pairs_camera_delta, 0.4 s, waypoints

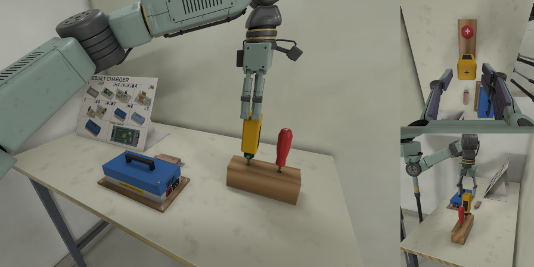R 135 -63 453, 3 90 42, -43 39 -81, 62. Base. Camera 1182, -3 -90 -43

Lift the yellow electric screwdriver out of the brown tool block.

position x=+2 y=+57 z=+28 | base forward=+0 left=+0 turn_left=+0.0
